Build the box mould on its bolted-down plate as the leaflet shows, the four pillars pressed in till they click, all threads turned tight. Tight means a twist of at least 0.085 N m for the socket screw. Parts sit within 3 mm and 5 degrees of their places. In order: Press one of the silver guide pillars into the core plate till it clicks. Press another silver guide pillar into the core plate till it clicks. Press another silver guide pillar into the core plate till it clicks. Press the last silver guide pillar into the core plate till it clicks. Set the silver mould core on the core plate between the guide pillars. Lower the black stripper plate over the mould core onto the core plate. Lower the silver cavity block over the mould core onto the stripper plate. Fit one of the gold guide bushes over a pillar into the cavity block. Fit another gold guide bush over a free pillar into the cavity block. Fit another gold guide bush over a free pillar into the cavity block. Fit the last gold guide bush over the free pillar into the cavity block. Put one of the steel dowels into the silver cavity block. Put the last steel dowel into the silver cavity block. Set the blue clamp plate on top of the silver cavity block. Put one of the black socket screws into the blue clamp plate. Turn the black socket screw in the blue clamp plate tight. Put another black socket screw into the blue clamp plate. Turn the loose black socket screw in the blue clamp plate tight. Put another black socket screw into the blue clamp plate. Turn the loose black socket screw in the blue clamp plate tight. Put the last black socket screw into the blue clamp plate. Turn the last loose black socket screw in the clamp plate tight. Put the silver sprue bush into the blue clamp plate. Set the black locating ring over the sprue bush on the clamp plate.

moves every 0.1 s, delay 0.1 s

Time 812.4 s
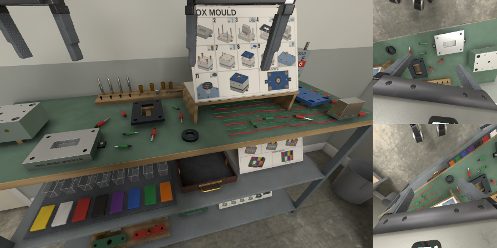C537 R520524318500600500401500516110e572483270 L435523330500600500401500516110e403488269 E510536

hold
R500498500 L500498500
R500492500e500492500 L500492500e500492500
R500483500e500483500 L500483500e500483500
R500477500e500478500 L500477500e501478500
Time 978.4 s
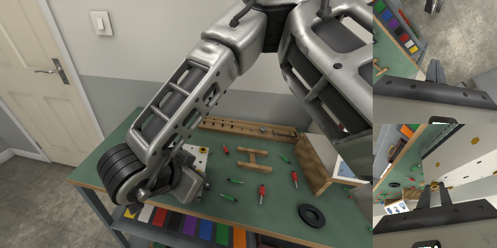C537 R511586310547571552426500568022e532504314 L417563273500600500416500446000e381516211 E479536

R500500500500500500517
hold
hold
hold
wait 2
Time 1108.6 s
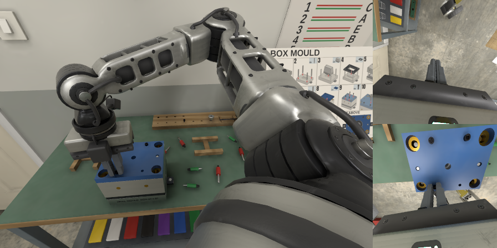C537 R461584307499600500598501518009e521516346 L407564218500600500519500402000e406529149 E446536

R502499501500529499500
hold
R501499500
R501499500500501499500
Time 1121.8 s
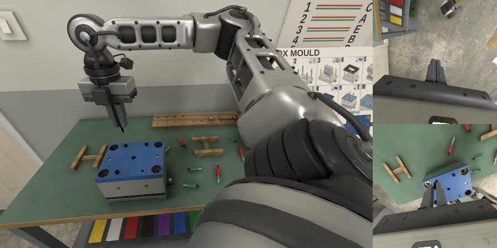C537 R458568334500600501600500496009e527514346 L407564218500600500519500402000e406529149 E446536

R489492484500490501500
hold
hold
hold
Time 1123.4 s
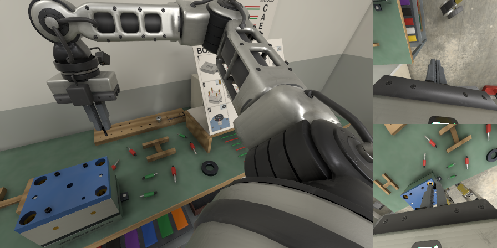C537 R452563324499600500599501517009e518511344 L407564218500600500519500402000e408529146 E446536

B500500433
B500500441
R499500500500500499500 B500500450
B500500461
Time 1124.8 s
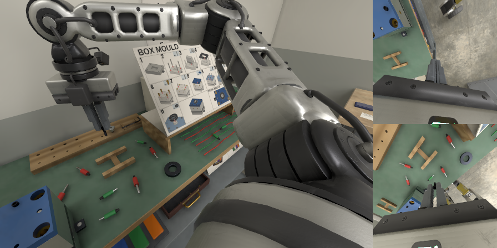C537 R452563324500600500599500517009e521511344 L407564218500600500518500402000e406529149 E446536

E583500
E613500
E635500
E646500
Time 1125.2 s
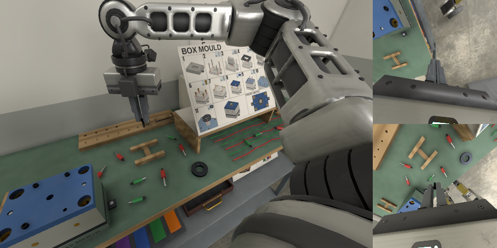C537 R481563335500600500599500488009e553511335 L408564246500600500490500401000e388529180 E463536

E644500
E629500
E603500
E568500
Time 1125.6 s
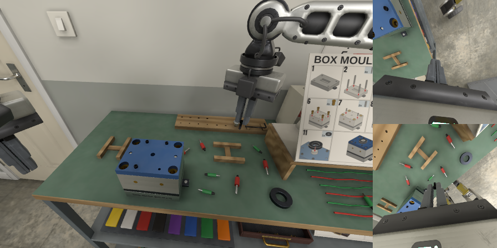C537 R546563330500600500575500434009e605511288 L435564299500600500435500424000e381529256 E497536

hold
hold
hold
hold
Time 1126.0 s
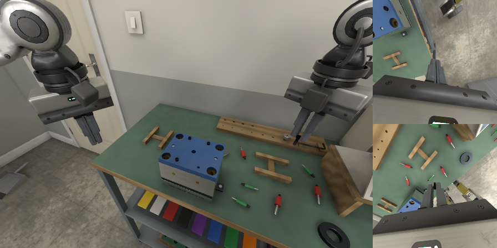C537 R568563317500600500557500418009e616511264 L453564313500600500419500441000e390529284 E511536

hold
hold
R497501500500499500500
R484503499500494500500
R469506498500487500500
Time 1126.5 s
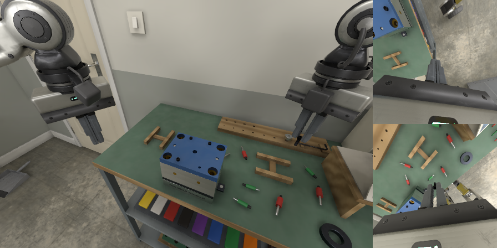C537 R567563317500600500558500419009e616511263 L453564313500600500419500442000e390529284 E511536

R457508497500483500500
R451510497500480500500
R448510496500479500500
R448510496500479501500
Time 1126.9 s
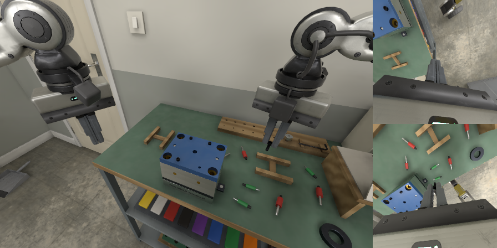C537 R549567315501600500577499437009e608511271 L453564313500600500419500442000e390529284 E511536

R448510497500480501500
R449510497500480501500e463499524
R448510497500479500500
R450511496500480500500
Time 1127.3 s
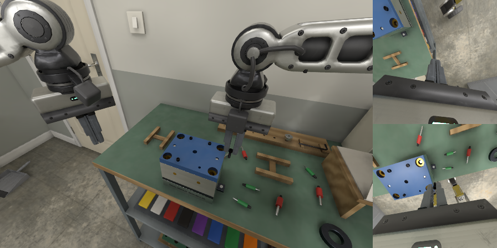C537 R526571314501600500593499463009e594511282 L453564313500600500419500442000e390529284 E511536

R461514497500482501500
R475515498501486501500
R488510499500492501500
R496503500500497500500
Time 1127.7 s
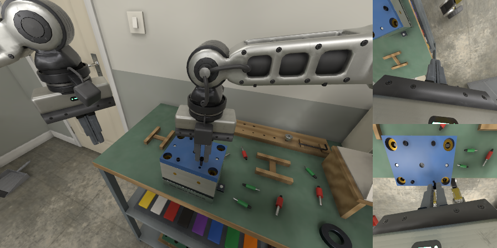C537 R512577312500600500599500486009e580513289 L453564313500600500419500442000e390529284 E511536

hold
R501500500
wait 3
R501501500
R501502501
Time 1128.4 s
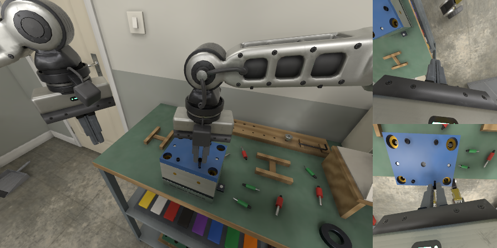C537 R511577312500600500599500487009e579514289 L453564313500600500419500442000e390529284 E511536

R501504501
R501505500
R500506500
R500505500
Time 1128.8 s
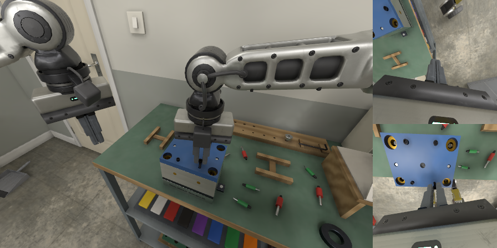C537 R512579312500600500599500487009e580515290 L453564313500600500419500442000e390529284 E511536

R500503500
R500501500
hold
hold
R500504500
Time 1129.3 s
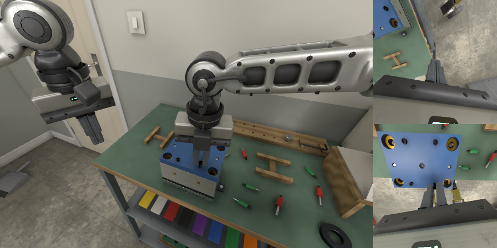C537 R512580312500600500599500487009e580515290 L453564313500600500419500442000e390529284 E511536

R500507500
R500508500
R500507500500503500500
R501504500500519500500
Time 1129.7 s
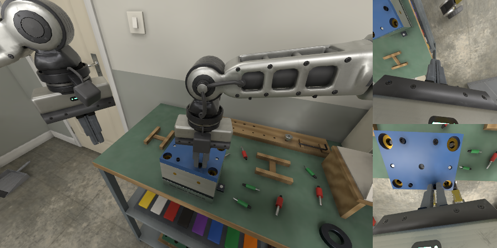C537 R512582312500600500599500487009e579516290 L453564313500600500419500442000e390529284 E511536

R501503500500537500500
R501503500500546500500
R501502500500545500500
R501502500500529500500
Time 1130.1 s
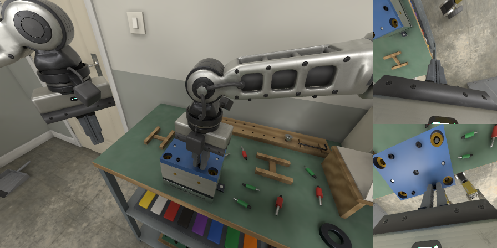C537 R512583313500600500584500446009e579515290 L453564313500600501419500442000e390529284 E511536

R501502500500511500510
R501502500500502499506
R500502500
R499500500500500500500
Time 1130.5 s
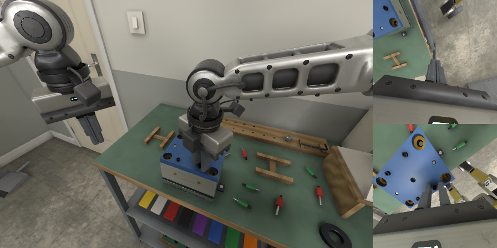C537 R512583312500600500568500426015e579514290 L453564313500600500419500442000e390529284 E511536

R499500499
R496501495500496500500
R492502491500492500500
R496502490500491500500
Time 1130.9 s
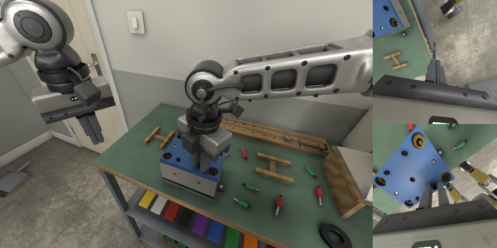C537 R511584312500600500569500428015e578514290 L453564313500600500419500442000e390529284 E511536

R504501494500491500500
R513500507500491501500
R518500517499491500500
R511501520500491499500
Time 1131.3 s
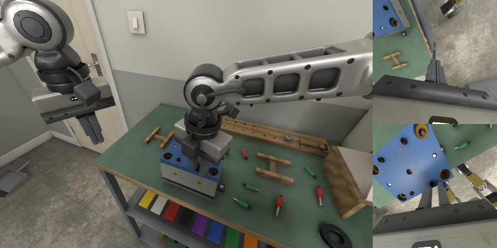C537 R511584310499600500579501439016e580515290 L453564313500600500419501442000e391529284 E511536

R496501512500491498500
R486500496500491499500
R486500482500491499500
R493500479500490501500
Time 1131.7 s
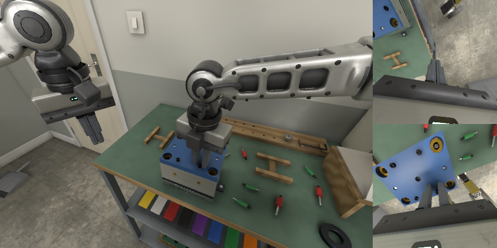C537 R512584315501600500586499449015e578516291 L453564313500600500419500442000e390529284 E511536

R507499488500491501500
R515499507500491500500
R513500520500491500500
R505501521500492499500
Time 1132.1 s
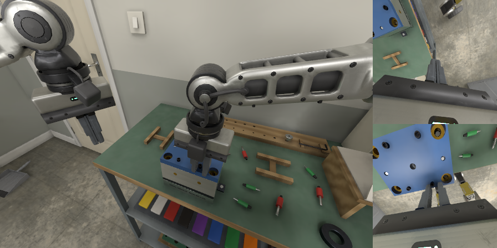C537 R512584310499600500593501463016e581516290 L453564313500600500419500442000e391529284 E511536

R493501510499491499500
R487500492500491500500
R490499478500491500500e497494499
R499499478500491501500e506494496
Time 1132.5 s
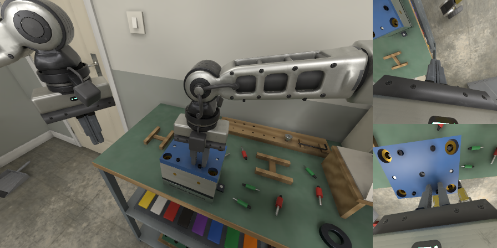C537 R511584314501600500597499475016e578518291 L453564313500600500419500442000e390529284 E511536

R510499491500491500500
R512501510500491500500
R507501523500491500500
R499501521500491499500
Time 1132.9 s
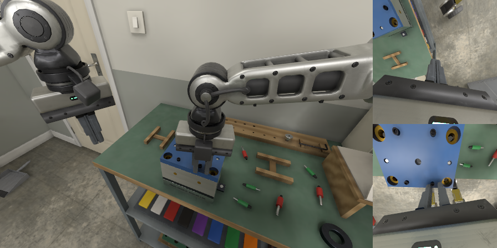C537 R512584310499600500599501489016e581517290 L453563313500600500419500442000e391529284 E511536

R491500508500491499500
R490500489500491500500
R497500477500491500500
R505500478499490501500
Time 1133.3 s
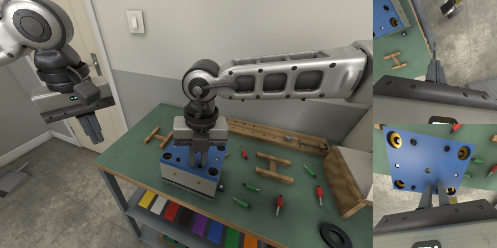C537 R511584314501600500600499502016e578518291 L453563313500600500419500442000e390529284 E511536

R511499494500491500500
R509500513500491500500
R501501524500491500500
R494501520501492499500
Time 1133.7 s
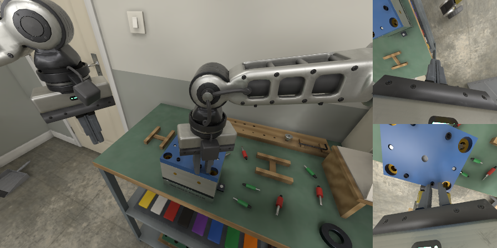C537 R513584311499600499599501517016e582518291 L453563313500600501419500442000e390529284 E511536

R490500505501492499500
R494500487500491500500
R503500477500490500500
R511500482499490500500
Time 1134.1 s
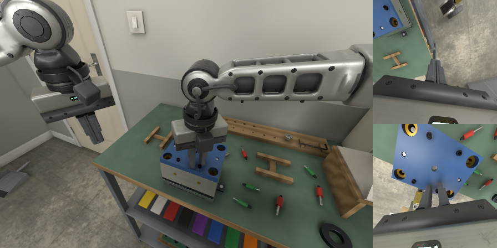C537 R510584313500600500596500529015e578519291 L453563313500600500419500442000e390529284 E511536

R513499498500491500500
R505500515500491500500
R494500523500491500500
R488500518501492500500
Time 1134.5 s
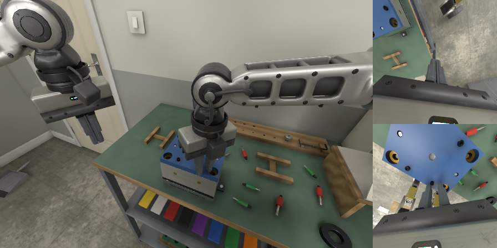C537 R513584311500600499590501544016e582520291 L453563313500600501419500442000e390529285 E511536

R488501502501492499500
R497500485501491500500
R509499479500491500500
R515500486499491500500
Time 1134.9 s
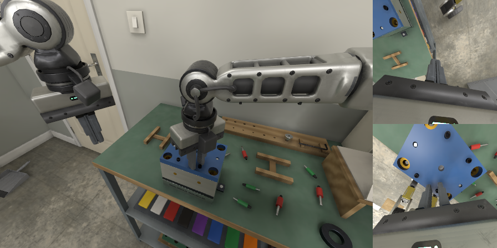C537 R510584313500600501584499555015e578521292 L453563313500600500419500442000e390529284 E511536

R513500501499490500500
R501500515499491500500
R488500520500491500500
R484500514501492500500
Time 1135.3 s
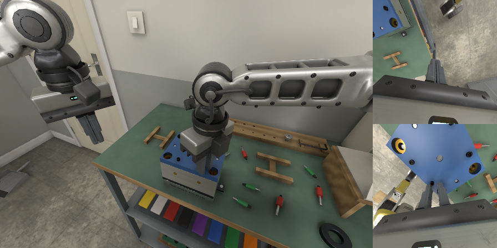C537 R513584311500600499575501566016e582522291 L453563313500600501419500442000e390529285 E511536

R488500499501491500500
R502500485501491500500
R515500482501491500500e519494493
R518500490499491500500
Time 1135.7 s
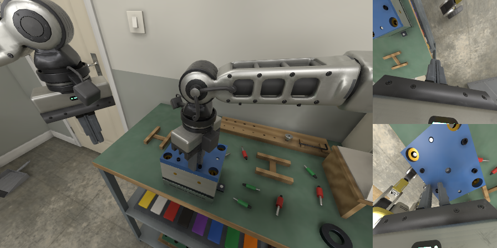C537 R510584312500600501566500576016e579522292 L453563313500600500419500442000e391529284 E511536

R512499504499491500500
R497500515499491500500
R482500516500491500500
R480500509501491500500
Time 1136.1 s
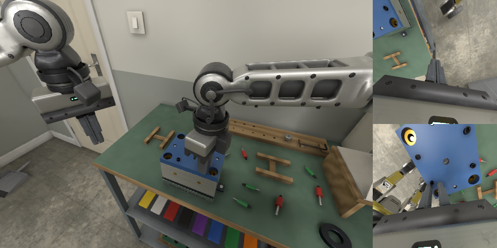C537 R514584312500600499554501584016e582522291 L453564313500600501419500442000e390529284 E511536

R489500495501491500500
R506500486501491500500
R518499487501492500500
R513500493499495500500
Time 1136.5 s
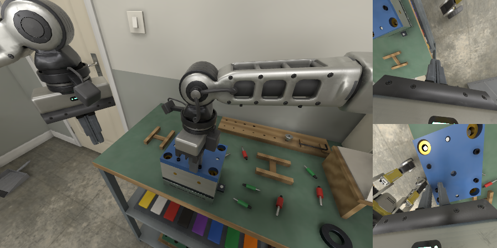C537 R510584312500600500542500591015e579522292 L453564313500600500419500442000e390529284 E511536

R503500502
R496501506
R495500505500500500500
hold
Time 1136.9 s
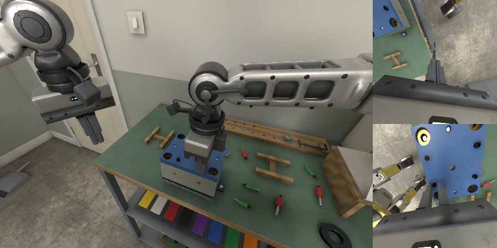C537 R512584312500600500538500592015e581523291 L453564313500600500419500442000e390529284 E511536

R499500500
hold
hold
R500500500500500500485
hold
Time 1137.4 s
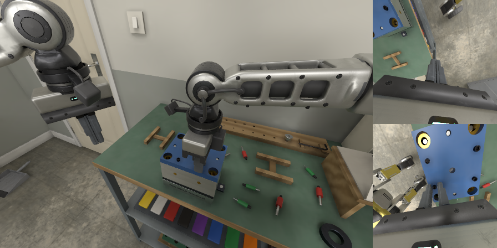C537 R512584312500600500538500593015e581523292 L453564313500600500419500442000e390529284 E511536

hold
hold
R500500501500511500500
R500499501501529500500
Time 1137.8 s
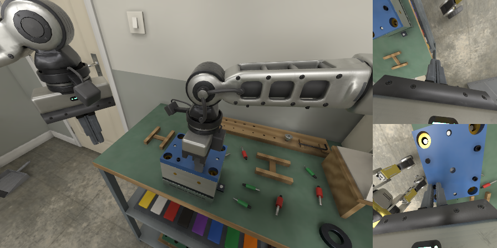C537 R512584312500600499539500592008e581523292 L453564313500600500419500442000e390529284 E511536

R500499501501542500500
R500499501500548500500
R500498501500549500500
R500498500500548500500
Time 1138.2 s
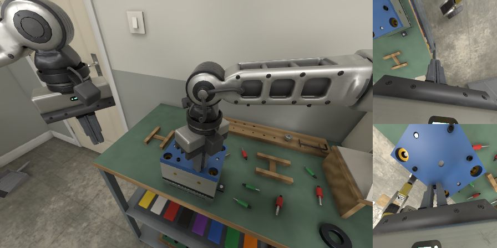C537 R511584312500600499585501553009e580521291 L453564313500600500419500442000e390529284 E511536

R501498500501547499500e499488497
R501498500500547499500
R500498500500548500500
R500498500500548500500
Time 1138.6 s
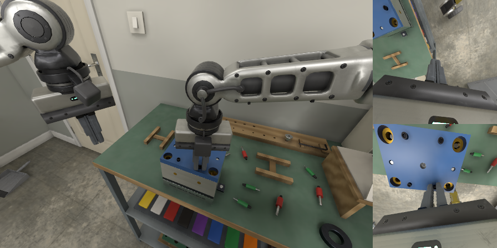C537 R512584312500600500599500486009e580517291 L453564313500600500419500442000e390529284 E511536

R500499500500548500500
R500499500500548500500
R500499500500537500500
R500499500500518500500
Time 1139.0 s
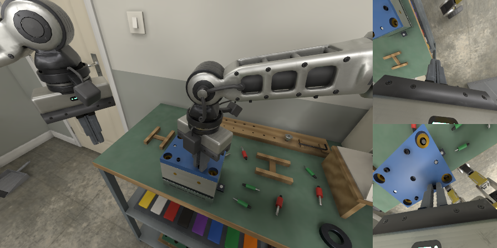C537 R512584312500600500568500426008e579514290 L453564313500600500419500442000e390529284 E511536

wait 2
R499499500500500500500
hold
R499499500500500500517
hold
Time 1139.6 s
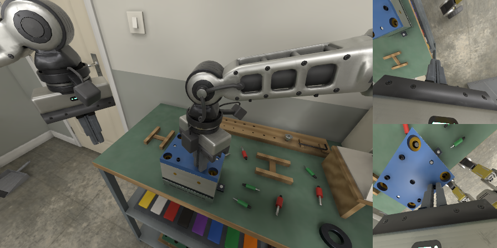C537 R512584312500600500560500420008e578513290 L453564313500600500419500442000e390529284 E511536

hold
hold
R501498500
R501492500
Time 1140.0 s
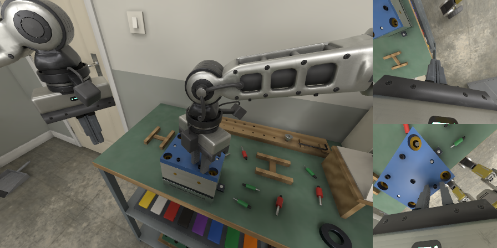C537 R511583312500600500561500420025e578513290 L453564313500600500419500442000e390529284 E511536

R502485500499494500500
R504479501497483500500
R511482505495475501521
R521491510494473501500
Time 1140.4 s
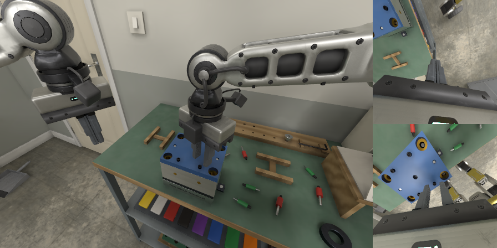C537 R513577313500600497573498431025e579512289 L453564313500600500419500442000e390529284 E511536

R528499515494472501500
R531504517495471501500
R533506517495471501500
R534507517495471500500
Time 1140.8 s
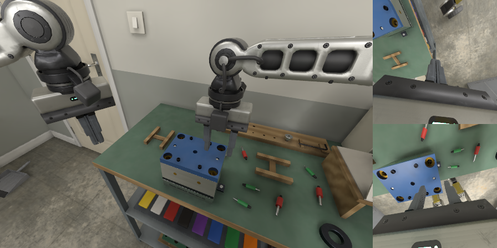C537 R525576319501599489594495467046e585517288 L453564313500600500419500442000e390529284 E511536

R534507518494471500500
R534507518494471500500
R534506518495471501500
R534506517495471501500
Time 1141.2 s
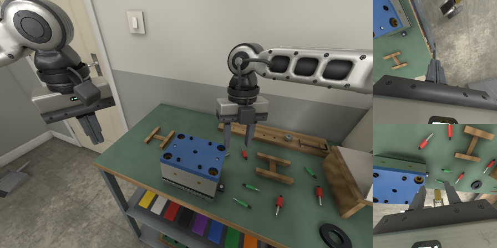C537 R537579326506598483600494504046e589522288 L453564313500600500419500442000e390529284 E511536

R535506518495471501500
R534507518495471501500
R534507518495471500500
R535507519496471498500
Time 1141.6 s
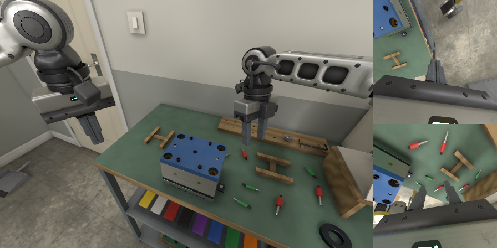C537 R552582334512597479589498545046e590525289 L453564313500600500419500442000e390529284 E511536

R535506520498471496500
R535506520499471495500
R535506520499471494500
R535506521499471494500
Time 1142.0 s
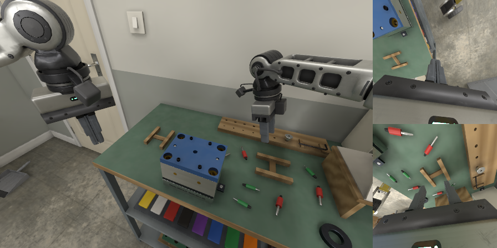C537 R569585344527595484558497581046e589527290 L453564313500600500419500442000e390529284 E511536

R535506521500471494500
R535506521500471495500
R535506521499471495500
R534506522499471494500
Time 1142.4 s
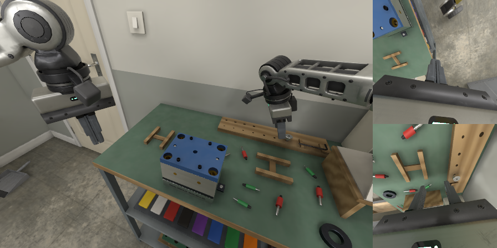C537 R584587353539592498519495598046e591528289 L453564313500600500419500442000e390529284 E511536

R534506522500472494500
R533506522500472495500
R531508520499471495500
R527511519499471494500
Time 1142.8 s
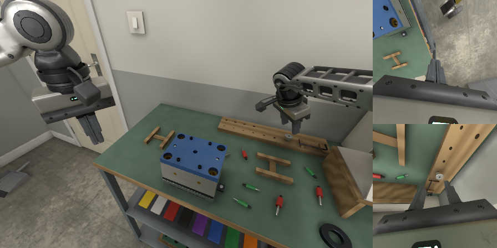C537 R598590363544589514477496597046e595530287 L453564313500600500419500442000e390529284 E511536

R520516515500472494500e513504492
R511522510500474495500
R505520505500481497500
R501511501500491499500
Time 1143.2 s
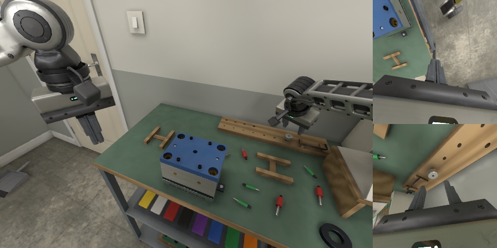C537 R605598368541586531441500581046e600532284 L453564313500600500419500442000e390529284 E511536

hold
R500499500500500500500
hold
hold
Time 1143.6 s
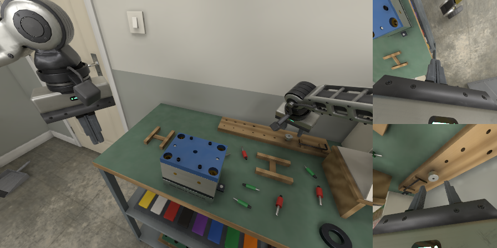C537 R605599368541585533437500578046e602533283 L453564313500600500419500442000e390529284 E511536

hold
R500507500
R500513500
R500516500
R500514500
